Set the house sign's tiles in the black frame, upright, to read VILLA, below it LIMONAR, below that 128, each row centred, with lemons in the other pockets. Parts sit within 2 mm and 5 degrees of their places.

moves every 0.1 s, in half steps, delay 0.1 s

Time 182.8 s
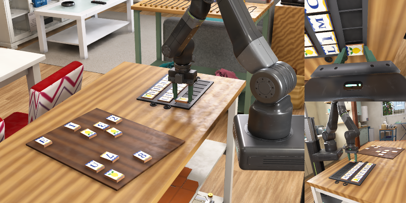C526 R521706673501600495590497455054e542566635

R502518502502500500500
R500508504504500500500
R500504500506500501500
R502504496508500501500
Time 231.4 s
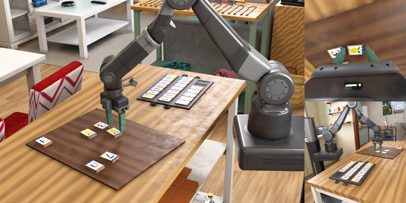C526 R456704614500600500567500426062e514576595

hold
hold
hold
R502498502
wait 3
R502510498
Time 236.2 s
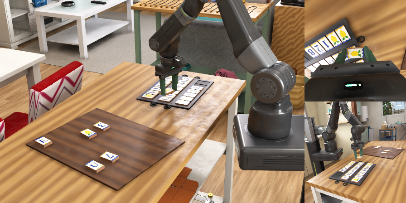C526 R508698676500600500423500436054e540565630

R547498553502538500500
R547498553502536500500
R547498553500536500500
R547498553500538500500
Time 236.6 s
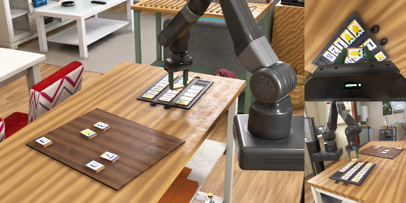C526 R518698688500600500408500461054e545566637

R547498553500538498500
R547498551502538498500
R547498551502538500500
R545500551500536500500
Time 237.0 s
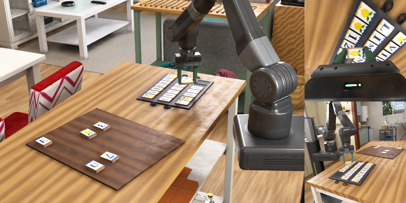C526 R529698700500600500401500489054e550567645

R544506548498536500500
R538512544498538500500
R533518535498538500500
R526524527498536500500
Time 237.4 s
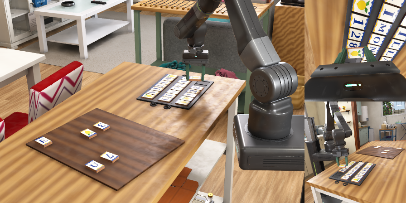C526 R538699711500600498402500518054e554571652

R518524518498532498500
R511520511498524498500
R506514505498514500500
R502508500498508500500
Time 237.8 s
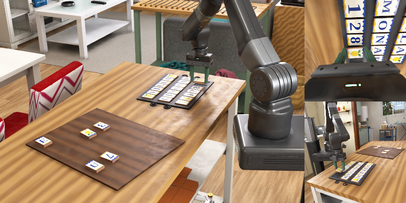C526 R542704715500600497409502541054e555575658

hold
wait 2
R502498498
hold
hold
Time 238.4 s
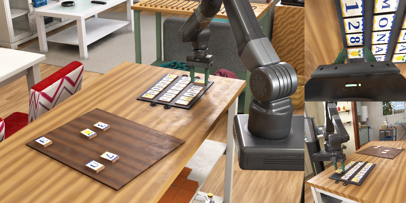C526 R542706716500600496410502544054e555576659

R500498496
hold
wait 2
R500510500
R498522500500500502500
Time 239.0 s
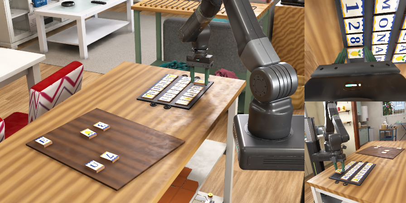C526 R542706715500600496410502544054e555576659

R498518502
R500508502502500500500
R500510500506500499500
R500506498508500501500
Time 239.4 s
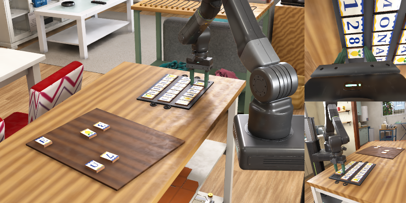C526 R542709716499600496410501544054e554578661

hold
hold
hold
R500500498502500500510
R500500498502500500509
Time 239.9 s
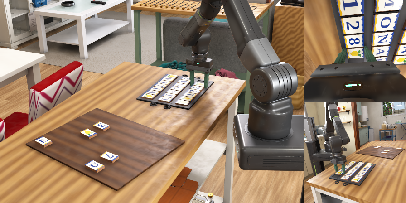C526 R542710716499600499410499544054e554578660

hold
hold
hold
hold
R500492498
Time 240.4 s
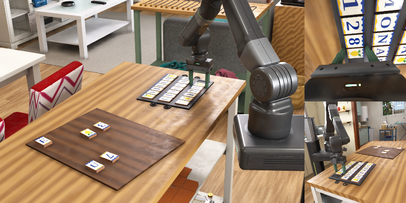C526 R542710716499600500410499544063e554577660

R500478498
R495464493
R484458482500502500500
R467462467500506500500
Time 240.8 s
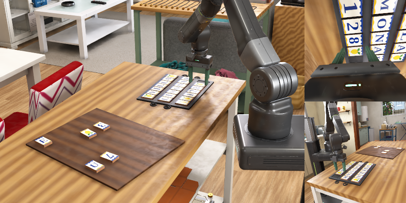C526 R541704715499600500410499544063e555575658

R452468451500506500500
R437476440500506500500
R428484431500506500500
R425490426500506500500
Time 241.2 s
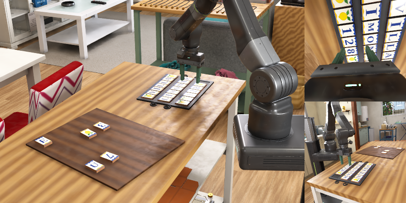C526 R529698704499600500412499548063e551569649

R423496424500506500500
R423498424500506500500
R423498424500506500500
R423498426
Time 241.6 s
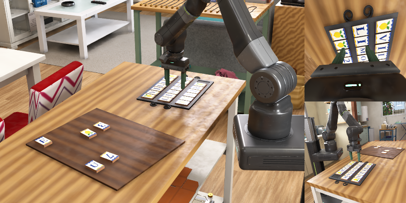C526 R512698688500600501415500552063e543567638

R425498426498504502500
R425498426498506502500
R423498424500506500500
R423500424500506500500
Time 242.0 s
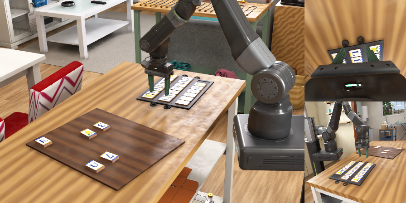C526 R494697672500600500417500555063e535567629

R425500424500506502500
R425498426500506502500
R425498424500506500500
R423498424500506500500
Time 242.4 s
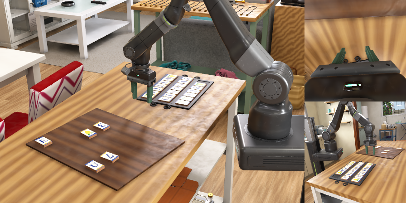C526 R477698655500600501419500559063e527569619

R423498426
R425498426498504502500
R425498426498506502500
R425500426500506500500
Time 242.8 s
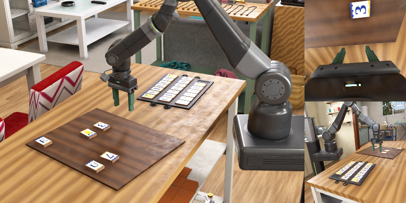C526 R460697639500600500422500562063e519573610

R423500426500506500500
R427500427500506502500
R430502431500506502500
R437508440500506502500
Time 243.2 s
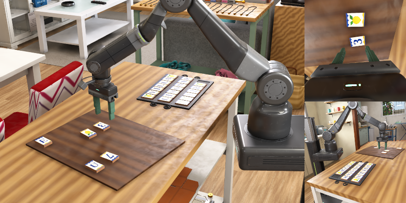C526 R443698623500600500425500566063e511579601

R449516449
R460520460500504500500
R470520473500506500500
R482516482
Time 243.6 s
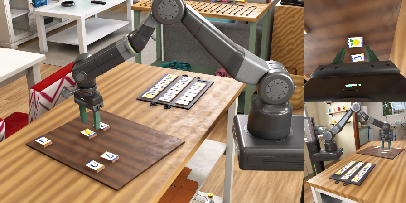C526 R432702613501600501427500569063e505587594

R493510491498502502500
R498506496
hold
hold
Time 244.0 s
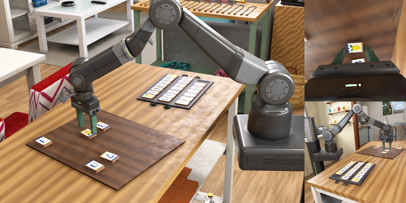C526 R430704611500600500429500570063e502590593

hold
hold
hold
R502498502
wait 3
R502510500
R502520500
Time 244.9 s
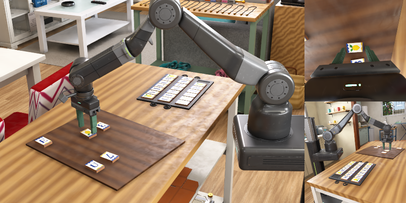C526 R430704611500600500428500570063e502590593

R502520500
R502514498
hold
R502500500
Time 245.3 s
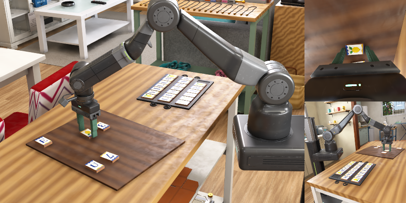C526 R430708611500600500428500570063e501592593

hold
hold
R500498500500500500478
hold
hold
